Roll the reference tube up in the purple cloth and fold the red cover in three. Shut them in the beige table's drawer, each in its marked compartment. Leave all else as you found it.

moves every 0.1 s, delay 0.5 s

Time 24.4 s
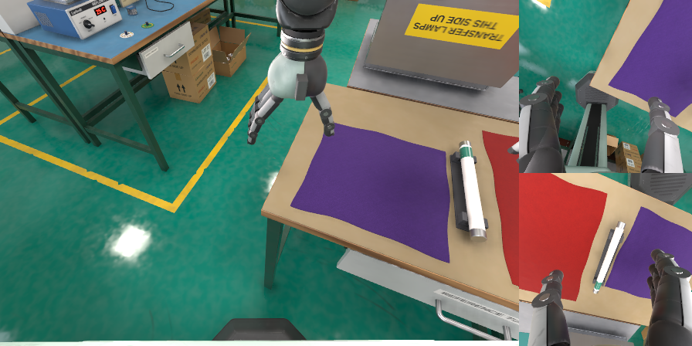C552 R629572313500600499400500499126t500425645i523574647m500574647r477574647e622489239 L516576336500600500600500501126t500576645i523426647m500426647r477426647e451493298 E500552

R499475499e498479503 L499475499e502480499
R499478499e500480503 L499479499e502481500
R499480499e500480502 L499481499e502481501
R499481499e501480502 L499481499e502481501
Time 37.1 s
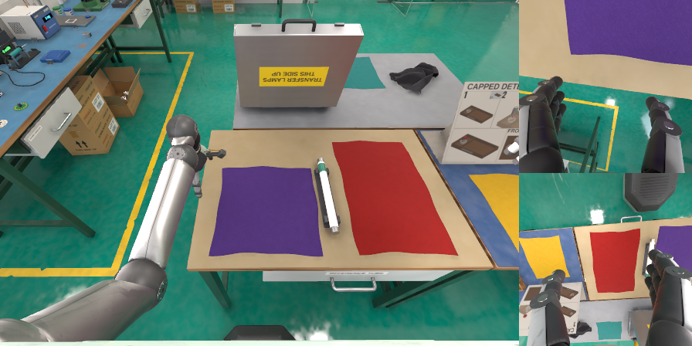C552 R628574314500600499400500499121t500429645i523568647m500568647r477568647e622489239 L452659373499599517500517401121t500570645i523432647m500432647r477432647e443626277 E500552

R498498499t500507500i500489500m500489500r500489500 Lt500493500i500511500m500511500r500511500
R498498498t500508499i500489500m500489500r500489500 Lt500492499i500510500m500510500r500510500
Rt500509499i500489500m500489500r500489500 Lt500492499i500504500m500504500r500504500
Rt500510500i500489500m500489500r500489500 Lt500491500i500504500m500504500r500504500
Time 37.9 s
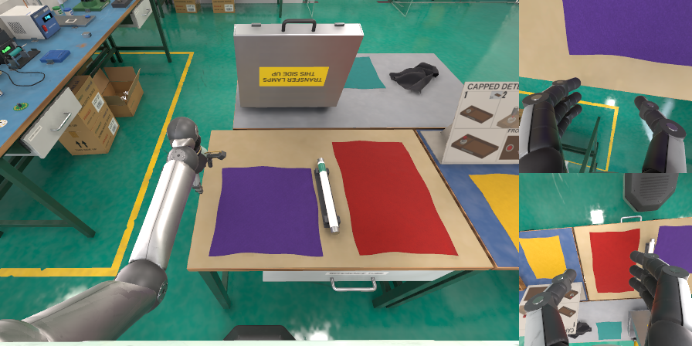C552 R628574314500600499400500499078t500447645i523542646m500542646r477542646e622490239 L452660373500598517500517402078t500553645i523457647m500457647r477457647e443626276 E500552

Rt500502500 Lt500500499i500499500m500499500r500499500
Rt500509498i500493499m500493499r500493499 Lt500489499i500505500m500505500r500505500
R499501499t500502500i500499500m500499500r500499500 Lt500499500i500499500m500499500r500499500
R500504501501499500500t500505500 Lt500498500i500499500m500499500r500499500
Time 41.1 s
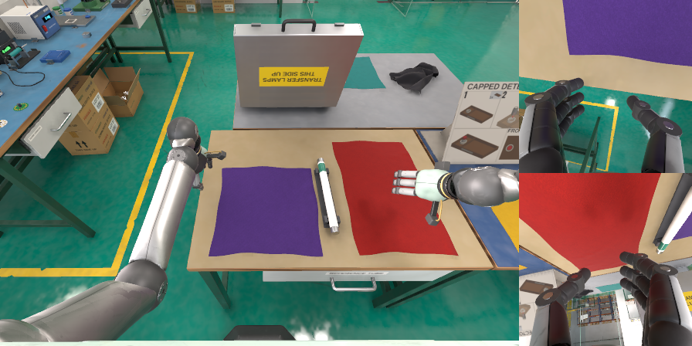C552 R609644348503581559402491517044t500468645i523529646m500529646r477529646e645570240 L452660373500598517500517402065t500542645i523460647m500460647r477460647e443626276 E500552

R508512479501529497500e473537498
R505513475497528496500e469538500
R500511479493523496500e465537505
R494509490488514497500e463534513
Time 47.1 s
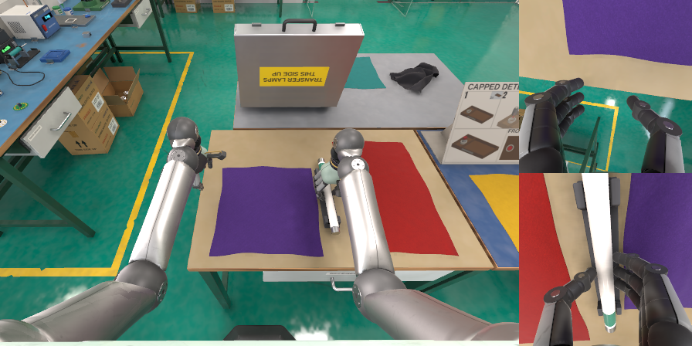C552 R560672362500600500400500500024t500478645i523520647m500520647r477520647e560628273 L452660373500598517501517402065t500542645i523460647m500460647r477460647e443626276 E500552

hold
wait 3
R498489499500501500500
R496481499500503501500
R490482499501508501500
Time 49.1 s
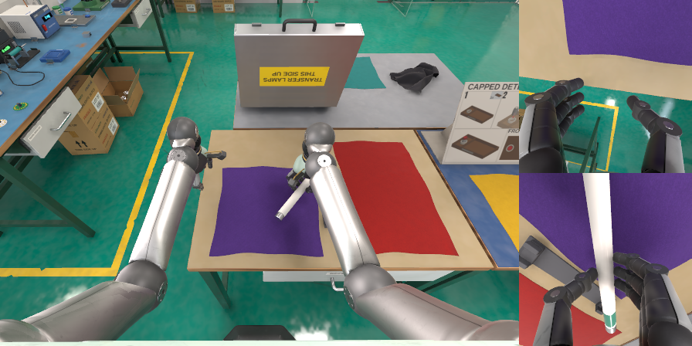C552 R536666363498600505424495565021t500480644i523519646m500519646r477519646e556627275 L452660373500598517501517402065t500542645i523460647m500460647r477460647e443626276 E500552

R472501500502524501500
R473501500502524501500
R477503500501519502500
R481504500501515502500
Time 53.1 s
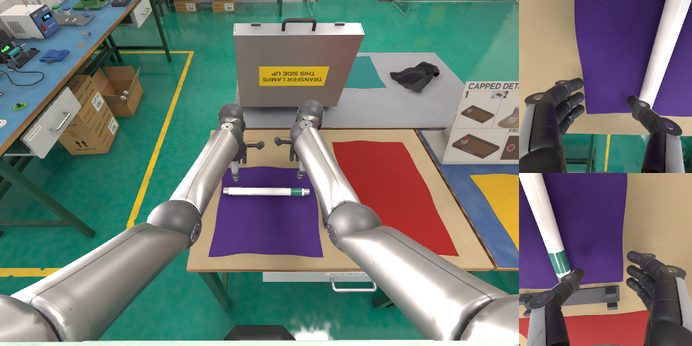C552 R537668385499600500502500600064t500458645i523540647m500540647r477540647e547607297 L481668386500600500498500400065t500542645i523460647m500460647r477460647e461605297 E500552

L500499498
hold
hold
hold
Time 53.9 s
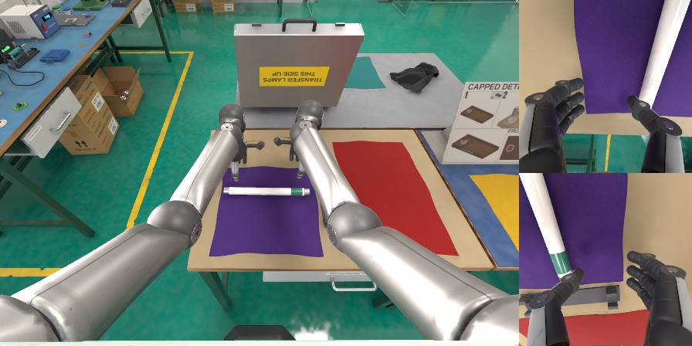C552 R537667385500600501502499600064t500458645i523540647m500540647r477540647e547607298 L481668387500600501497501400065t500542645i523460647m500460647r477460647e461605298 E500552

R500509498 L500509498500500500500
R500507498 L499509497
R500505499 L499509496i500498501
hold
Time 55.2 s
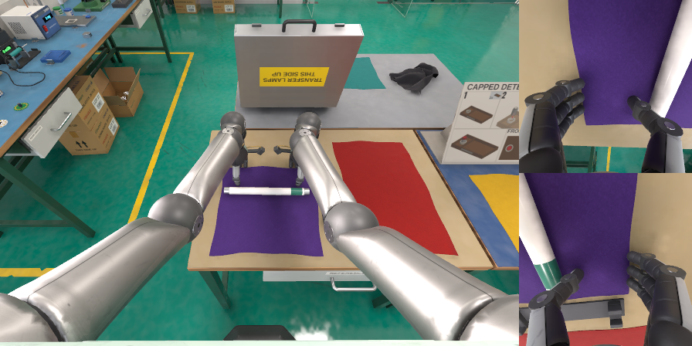C552 R537677386500600500504500600064t500458645i523539647m500539647r477540647e546607299 L482675389501600501497501400065t500543645i523462646m500460646r477460646e462602301 E500552

Rt500505500i500495500m500495500r500495500 Lt500495500i500500501m500505500r500505500
Rt500505500i500495500m500495500r500495500 Lm500505500r500505500
Rt500505500i500495500m500495500r500495500 Lt500499500m500505500r500505500
Rt500505500i500495500m500495500r500495500 Lm500505500r500505500
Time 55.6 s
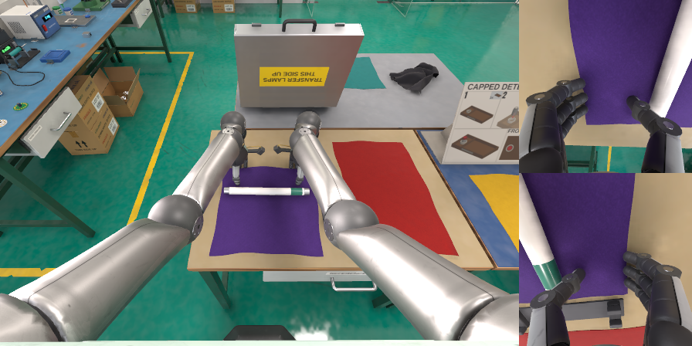C552 R537677386500600499504501600056t500460645i523533647m500534647r477536647e546606299 L482675388500600502496502400057t500541645i523462646m500466646r477466646e462603300 E500552

Rt500505500i500495500m500495500r500495500 Lm500505500r500505500
Rt500505500i500495500m500495500r500495500 Lm500505500r500505500
Rt500505500i500495500m500495500r500495500 Lm500506500r500505500
Rt500506500i500495500m500495500r500495500 Lr500505500
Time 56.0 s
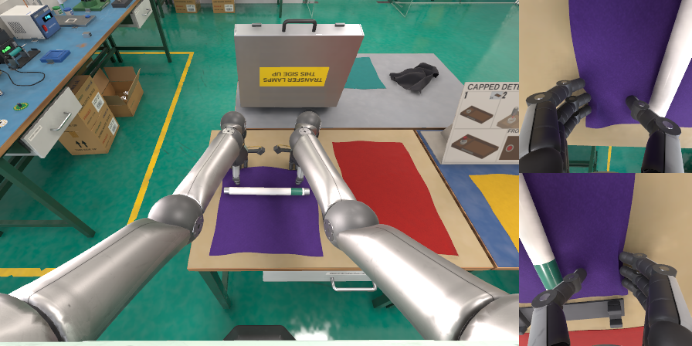C552 R537677386500600499504501600049t500462645i523528647m500529647r477532647e546606299 L482675388500600501496501400052t500540645i523462646m500470647r477472646e462603300 E500552

Ri500495500m500494500r500495500 Li500499500m500503499r500505500
Rt500506500i500495500m500495500r500495500 Lm500501499r500505500
Rt500501500i500495500m500495500r500495500 Lr500505500
Ri500495500m500494500r500495500 Lm500501500r500505500
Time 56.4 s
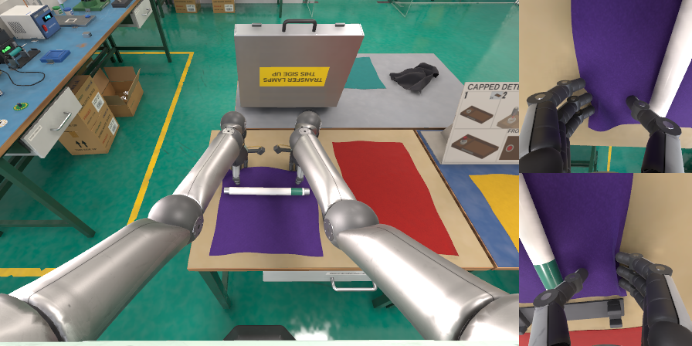C552 R537677386500600499504501600042t500465645i523523647m500524647r477527647e546606299 L482675388500600502496502400051t500541645i523463647m500472647r477477647e462603300 E500552

Ri500495500r500495500 Lr500505500
Ri500495500m500494500r500495500 Lm500501500r500505500
Ri500495500m500494500r500495500 Lr500505500
Ri500494500m500494500r500495500 Lr500506500
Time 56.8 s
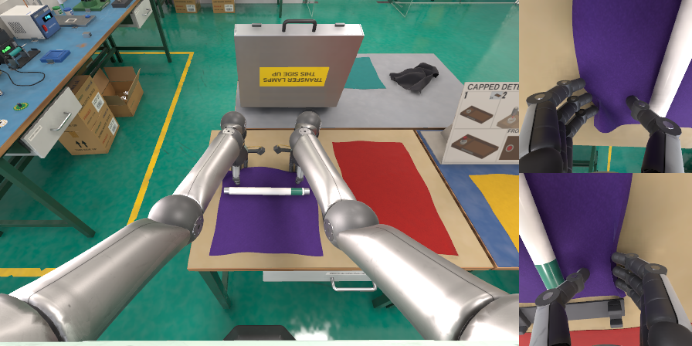C552 R537677386500600499504501600034t500467646i523517647m500518647r477521647e546606299 L482675388500600502496502400051t500540645i523462646m500472647r477483647e462603300 E500552

Ri500494500m500494500r500495500
Ri500494500m500494500r500495500 Lr500507499
Ri500493499m500493499r500495499 Lr500507499
Ri500493499m500493499r500494500 Lr500507499
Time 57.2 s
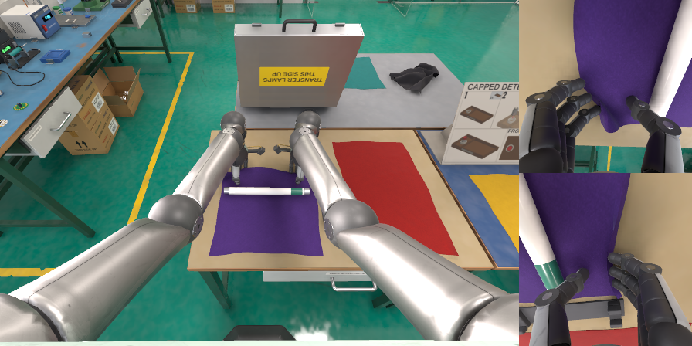C552 R537677386500600499504501600029t500466645i523512647m500512647r477516647e546606299 L482675388500600502496502400051t500540645i523462646m500472647r477487647e462602300 E500552

Ri500494499r500495500 Lr500507499
Rr500495500 Lr500508499
Rr500495500
Rt500503499r500499499 L499505494r500509499
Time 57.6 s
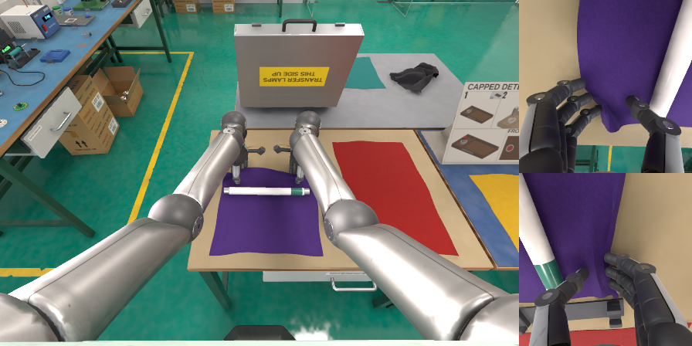C552 R537677386500600499504501600024t500465646i523507647m500506647r477510647e546606299 L482675388500600502496502400050t500540645i523463646m500472647r477489647e462602300 E500552

Rt500509498i500497498m500497498r500498498 Lr500509498
Rt500514497i500495498m500494498r500496498 Lr500507498
Rt500515496i500494497m500494497r500495498 Lt500494500i500503500m500503500r500507497
Rt500513497 Lt500489499i500506500m500506499r500509496
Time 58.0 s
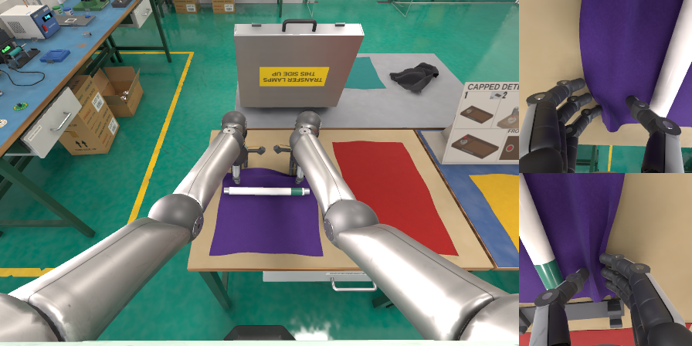C552 R537677385500600499504501600017t500466645i523501647m500501646r477504647e546606299 L482674389499600502496502400050t500540645i523462647m500472647r477490648e462602300 E500552

Rt500509498i500497499r500496499 Lt500486498i500508499m500507498r500511495
Lt500487497i500508499m500507498r500511496
R500499499t500506499r500497500 Lt500488498i500509499m500506499r500507498
Rt500506499 Lt500491498i500510499m500505499r500506499
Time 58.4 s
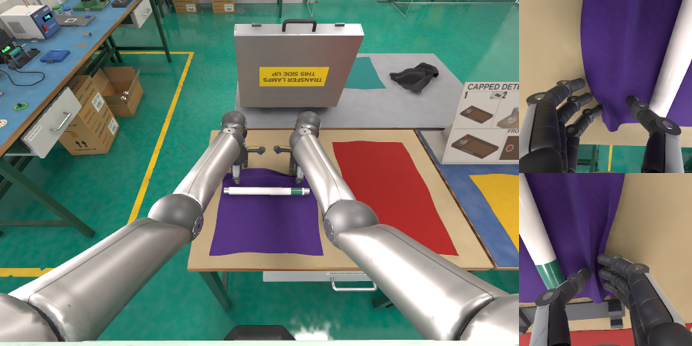C552 R537677385500600499504501600008t500471644i523497645m500497645r477501645e545606299 L482674389499600502495502400050t500540645i523462647m500472647r477491648e462602300 E500552

Rm500497499r500498500 Lt500494499i500510499m500505500
Rt500506498 Lt500495499i500511499m500505500
Rr500498499 Lt500495499i500511499m500504500
Rt500506498 Li500511499m500504499
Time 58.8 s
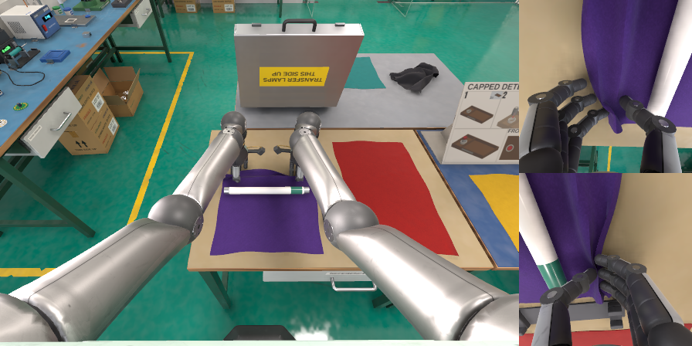C552 R537678385500600499504501600000t500478643i523494644m500496644r477497644e546606299 L482675388500600502496502400030t500528643i523465646m500480645r477502644e462603300 E500552

Lt500496500m500503500
Li500509499m500503500
Li500509499
Lt500497500m500503500
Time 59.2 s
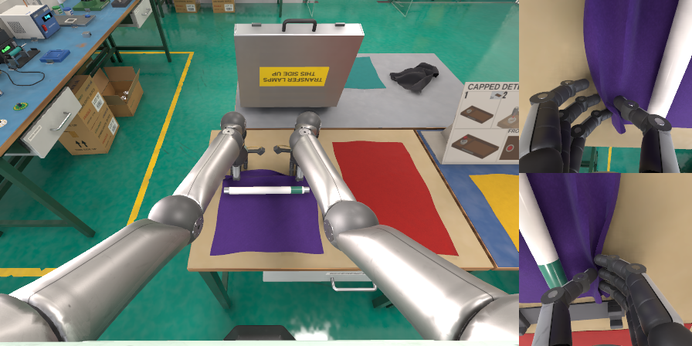C552 R537677385500600499504501600000t500479643i523494644m500497645r477495644e546606299 L482675388500600502496502400018t500521642i523469646m500486645r477506643e462603299 E500552

Li500508500
Li500508500m500502500
Lt500498500m500502500
Li500508499
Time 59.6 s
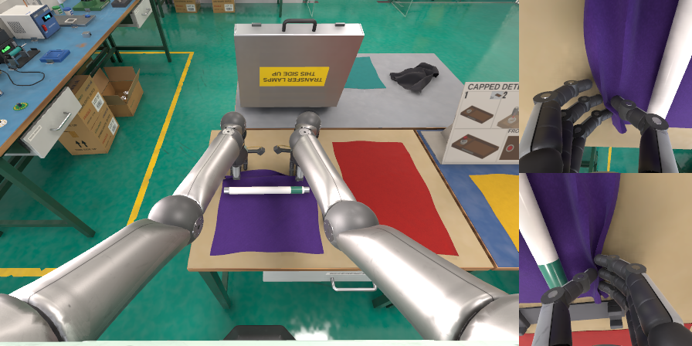C552 R537677385500600499504501600000t500479643i523494644m500497645r477494643e546606299 L482675388500600502496502400010t500517642i523473645m500489645r477507643e462603299 E500552

Lt500498500m500502500
Li500508499
Lt500498499m500502499
Lt500498499i500507499
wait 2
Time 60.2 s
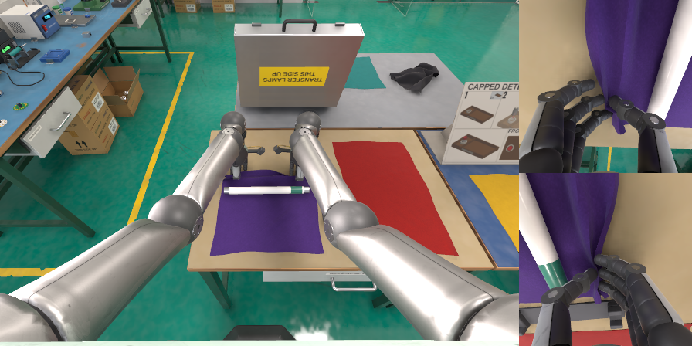C552 R537677385500600499504501600000t500479643i523494644m500497645r477494643e546606299 L482675388500600502496502400004t500514642i523477646m500492645r477507643e462603300 E500552

R500498499 L499499496
R500496499 L500496497
R500494497501500500500 L500493498500500500500m500502500
R500493495502500500500t500506498 L500490498501500500500
R500489492505500499500 L499487493504499500500
R498485489507499499500 L499484489507499500500
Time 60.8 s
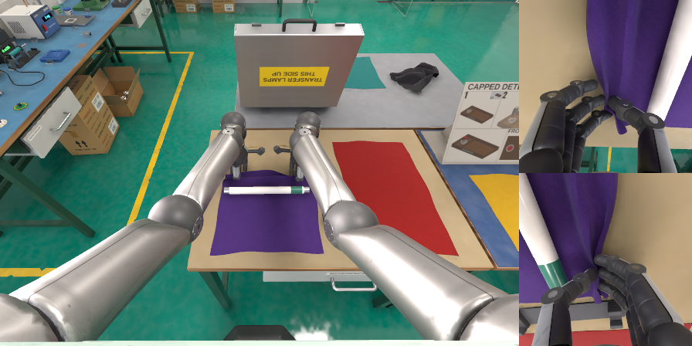C552 R537677385500600499504501600000t500479643i523494644m500497645r477494643e546606299 L482675388500600501496501400001t500512641i523480645m500494644r477507643e462603300 E500552

R497483486508499500500 L498484485508499500500i500501500
R497483486508499500500 L499484486508498500500
R498490490505499500500 L499491491
hold
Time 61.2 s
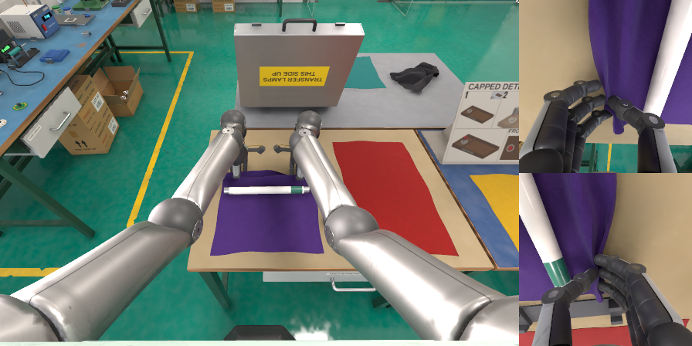C552 R537675384500600501504499600000t500480643i523494644m500497645r477494643e546608296 L482672387500600502496502400001t500512641i523485645m500494645r477507643e462604298 E500552

Lt500498499
hold
R500498499
L500498498t500498500
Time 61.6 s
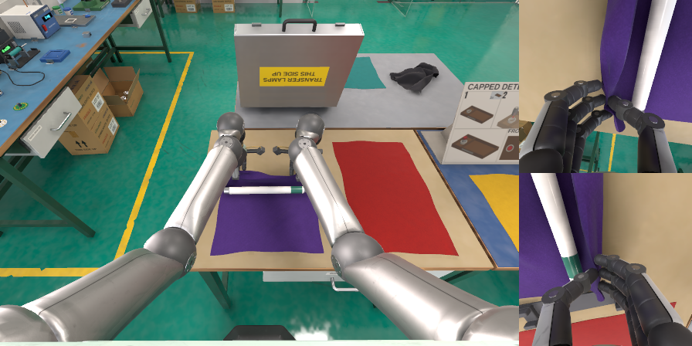C552 R536668380500599513502487599000t500480643i523494644m500497645r477494643e550618288 L482666383500599514499514401001t500512641i523485645m500494645r477507643e458616289 E500552

R500498498 L500498498
R499498498 L500498498
L500498498m500502499
Lt500498499m500503499
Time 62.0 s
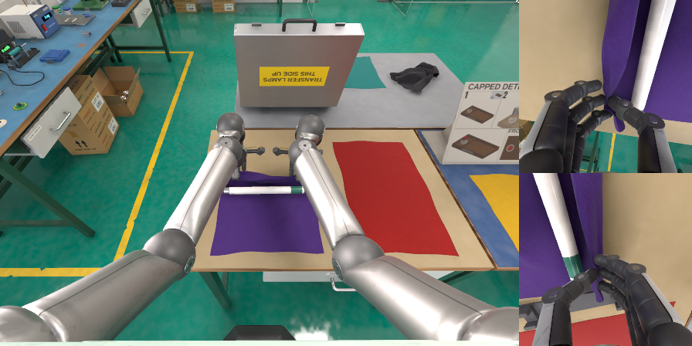C552 R536668379500599513502487599000t500480643i523494644m500497645r477494643e550619286 L481666382500599513499513401000t500512641i523486645m500494645r477507643e458616287 E500552

hold
hold
hold
hold
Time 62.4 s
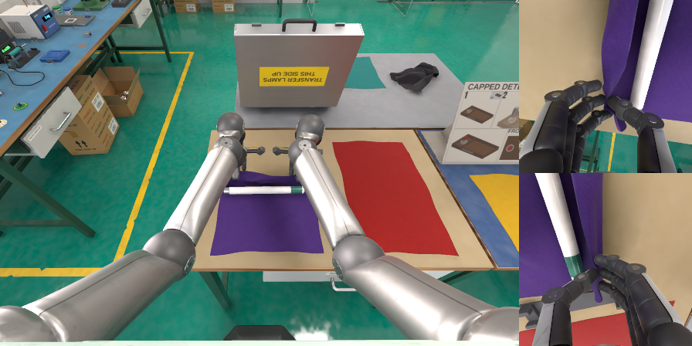C552 R535668379500599514502486599000t500480643i523494644m500498645r477494643e550619286 L482665382500599513499513401000t500512642i523486645m500494645r477507643e458616288 E500552

R501494487507500499500 L499495486508500499500
R501489475514500499500 L498490472515501499500
R501490468517500499500 L498491463517501500500i500501500
R500493469518500499500 L499494464517500500500
R500502471517500500500 L499502466517500499500
R500508474516500500500e497517449 L499508470516500499500
R499512477515500499500 L500513474515500500500
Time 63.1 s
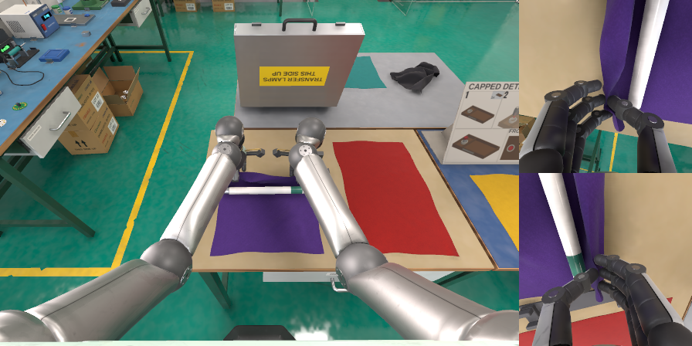C552 R536667375501598520502480598000t500481643i523494644m500498645r477494643e552621282 L481664378501598521499521402000t500512641i523486645m500494645r477507643e456619283 E500552

R499514480514500499500 L500515478514500500500
R501516485513501499500 L499517484512500499500
R501517489511501500500 L500518489510501499500
R500511494506500500500 L501511494506501500500
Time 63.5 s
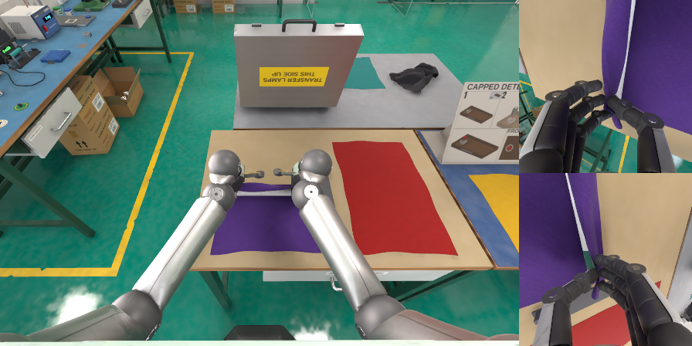C552 R536665364500590545501455590000t500481643i523494644m500498645r477494643e560633262 L481663365501589545498545411000t500512641i523486645m500494645r477507643e442632264 E500552

R500504498
hold
hold
hold
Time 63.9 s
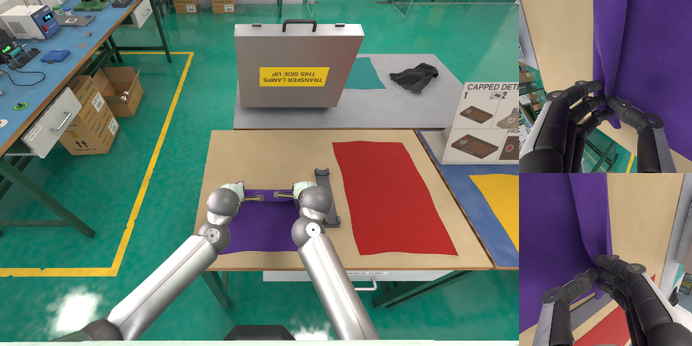C552 R536671357502579562501438579000t500481643i523494644m500498645r477494643e554637240 L481670357502579562499562421000t500512641i523486645m500494645r477507643e429634252 E500552

L500499498
R500500499
L500500499
hold
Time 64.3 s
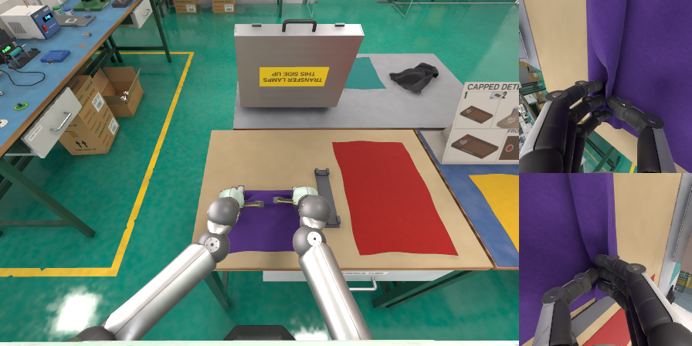C552 R535674357501577564501436577000t500481643i523494644m500498645r477494643e552637234 L481672357502576564498564424000t500512641i523486645m500494645r477507643e427635249 E500552

hold
hold
hold
Rt500504499i500503501m500498499r500503501 Lt500499500i500499500m500501499r500497501
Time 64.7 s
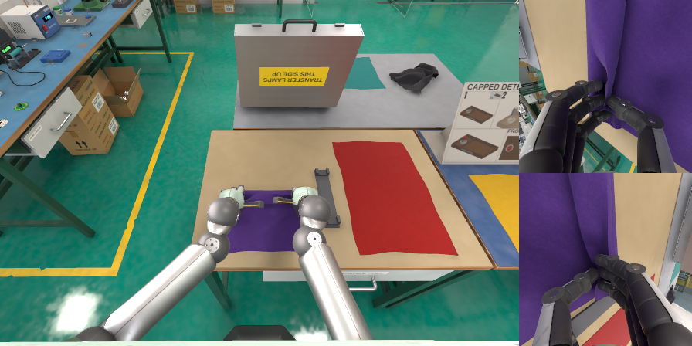C552 R535674357501577564501436577000t500481643i523494644m500498645r477494643e553637235 L481672357502576564498565424000t500512641i523486645m500494645r477507643e427635249 E500552

R500499498501501501500t500500501i500513503m500509501r500513503 Lt500505502i500496501m500494501r500486503
R500499497t500496502i500525503m500521501r500522503 L501498499t500511503i500492502m500486501r500475503
R499499497500499500500t500494502i500521501m500518500r500525502 Lt500513503i500492502m500484502r500479502
Ri500516500m500516500r500519501 L500498499500499500500i500494501r500484501
R500500497i500511501m500510501 L500498499r500490500
R500499496i500507501m500507501 L501498498
R500498495501500500500 L501498496501500500500m500499500r500496500
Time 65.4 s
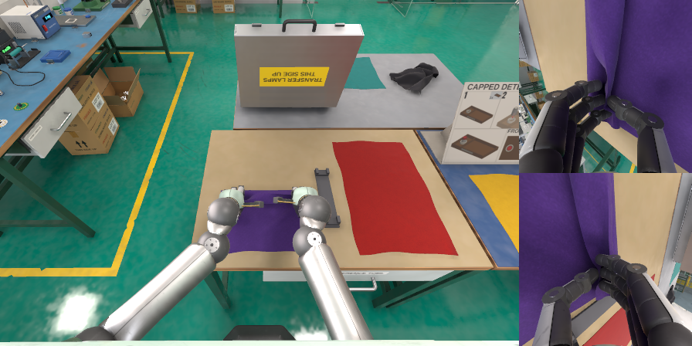C552 R535674356501576564502436576000t500481643i523497645m500499646r477497644e552637234 L481672357502576564498564424002t500512642i523485645m500493645r477503644e427635249 E500552

R500497490502500500500 L500497490502500500500e489497500
R500496485504500500500 L499496485503500500500e484496499
R499494482505500500500 L499493483505500500500e483496499
R499490482506500500500 L500490481506500500500
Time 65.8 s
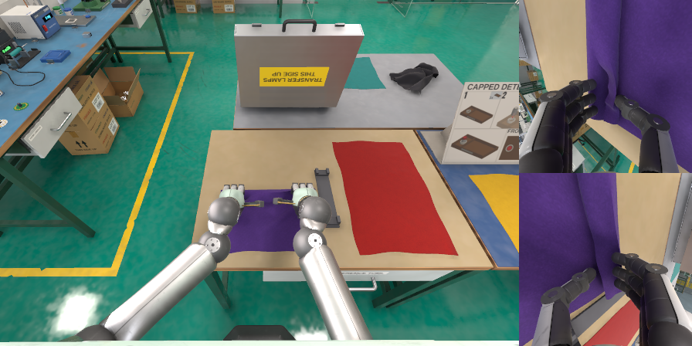C552 R535674356501577564501436577026t500476644i523519646m500519646r477521646e552637233 L481671356501577564499564423028t500524644i523478646m500478647r477481646e427634249 E500552

R500482486507501500500 L500482486507500500500
R501476490508501500500 L498476491507500500500
R498475494508502505500 L490475494
R495477498508504510500 L481478495500499500500
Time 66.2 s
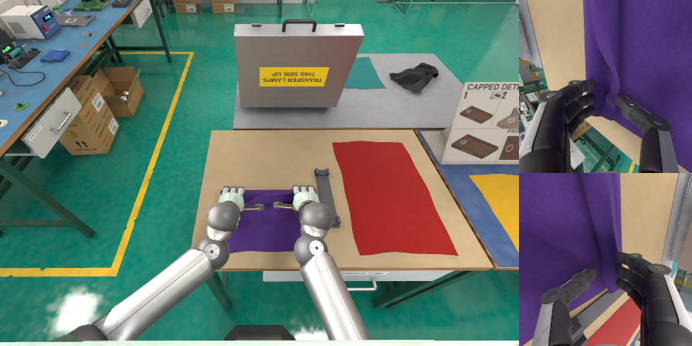C552 R535673352501575567501433575030t500476645i523523647m500523647r477523647e553637228 L481670353501575566499566425030t500525645i523477646m500477647r477477646e422634249 E500552

R492480500507507517500 L470482495496499500500
R490484501507509522500 L461486495492499500500
R489486501507509522500 L461488496491499500500e498505462
R490488500506508521500 L463488496491499500500e526514456
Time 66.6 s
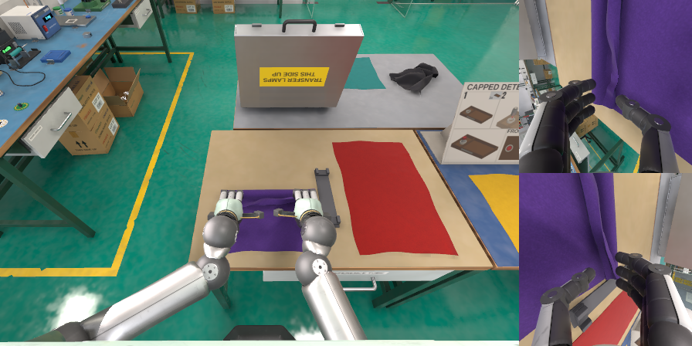C551 R535665346501567574502426567030t500476645i523523647m500523647r477523647e555636220 L481663347502568574499574432030t500525645i523477646m500477647r477477646e416631251 E500552

R489490503506508522500 L464489497491499501500
R487492508506508525500e494498498 L463490497491499501500
R482496515506506526500e507503508 L468492498492499500500
R478502523507504527500e506505516 L477495499493499500500
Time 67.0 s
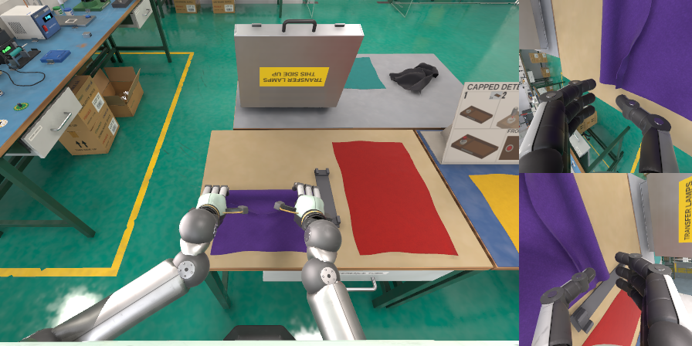C552 R532657346494558581527423558030t500476645i523523647m500523647r477523647e552635214 L468655345501572570500570428030t500525645i523477646m500477647r477477646e408629245 E500552

R475506528507503527500e495504520 L483495501494500501500
R473507529506503527500e498505526 L484495501495500501500
R472508529506502528500e500505529 L485496500495499500500
R473509529506502528500e501504532 L487496500495499500500
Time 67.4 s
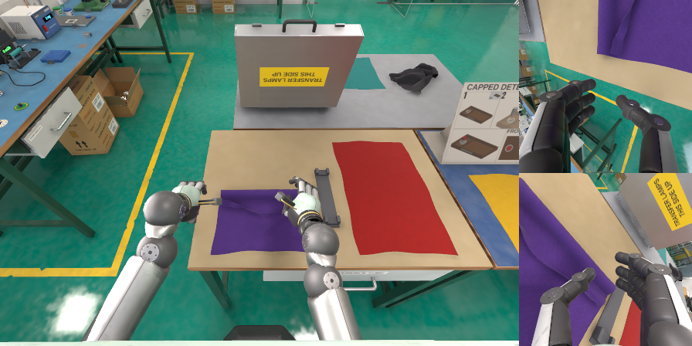C551 R526652349487548587559433546030t500476645i523523647m500523647r477523647e547633211 L452651344500581559500559419030t500525645i523477646m500477647r477477646e427636230 E500552

R475508528506503526500e498502533 L489495500495500500500
R476509527506503524500e497501535 L489496499495500500500
R482510522504502518500e497499530 L491497500496500500500
R490512516502500510500e499499524 L495498499
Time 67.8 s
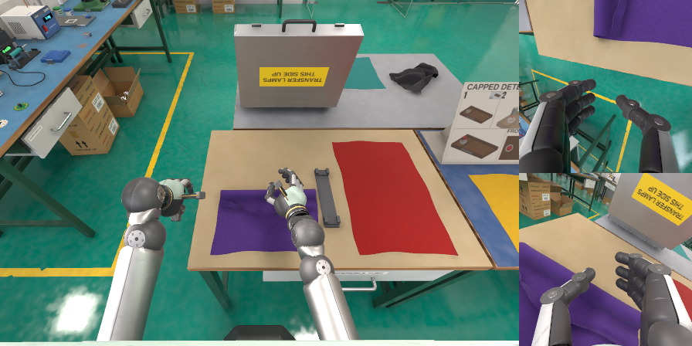C552 R515654360476532592583458536030t500476645i523523647m500523647r477523647e548635219 L443649343500586551500551414030t500525645i523477646m500477647r477477646e438637232 E500552

R495513510501500505500e505500520
R499514508e506500517 L501499498
R501514507e502499515
R501514507
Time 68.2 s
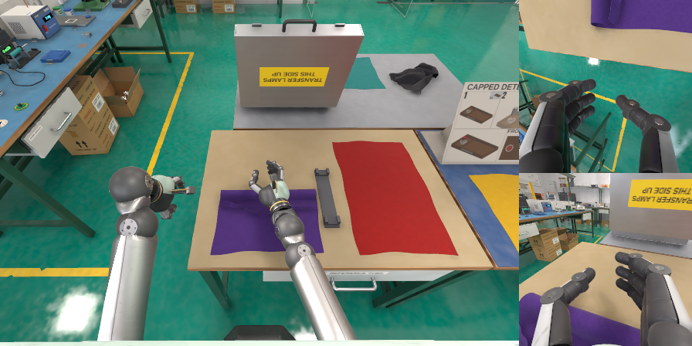C552 R503658373471513595595491530030t500476645i523523647m500523647r477523647e547636234 L437648343500590544501544410030t500525645i523477646m500477647r477477646e440637237 E500552

R501510505
R501504501
hold
hold
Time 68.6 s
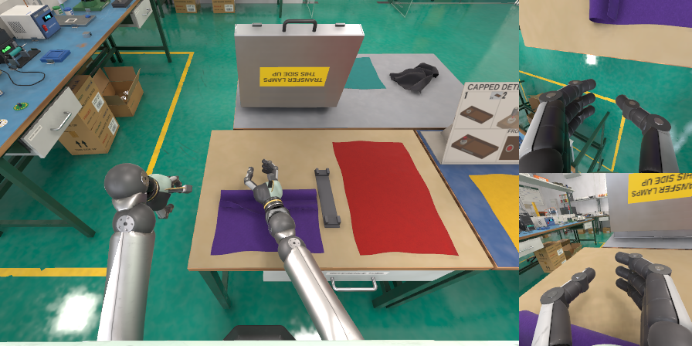C552 R500664379471508595596500529030t500476645i523523647m500523647r477523647e548636243 L436648343500590543501543410030t500525645i523477646m500477647r477477646e440637238 E500552

hold
hold
hold
R500500499 L501499501
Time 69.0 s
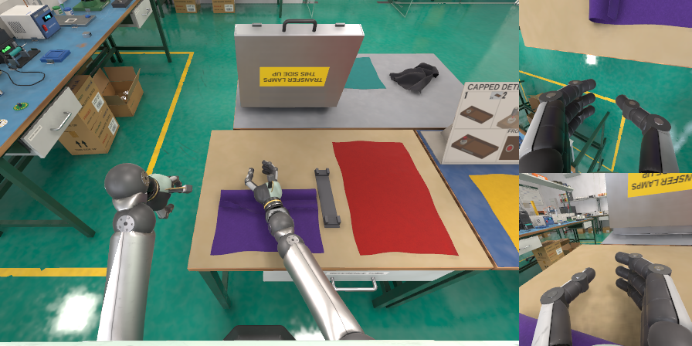C552 R500668382471508595596500529030t500476645i523523647m500523647r477523647e548636246 L436648343500590543501543410030t500525645i523477646m500477647r477477646e440637238 E500552

Rr500501500
hold
hold
Rt500498500i500502500m500502500r500502500
Rt500494500i500506500m500506500r500507500
